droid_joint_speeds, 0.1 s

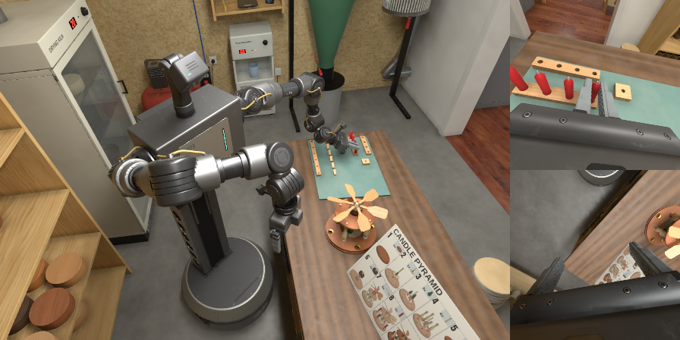R joints 124 4 -110 89 -73 34 160, 520 -44 421, 0 0 -100, -26 97 0, 110. L joints 30 80 -118 80 49 -42 -61, 305 792 68, 63 63 -45, 70 -71 0, 13. Torso joints 837. Base. Camera 867 -446 1219, -53 47 -71, 72 69 -8

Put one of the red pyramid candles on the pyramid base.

[0.00, -0.01, 0.00, -0.01, 0.00, 0.00, 0.00, 0.00, 0.05, 0.13, 0.04, 0.16, -0.02, 0.03, -0.09, 1.00, 0.000, 0.000, 0.000, 0.00]
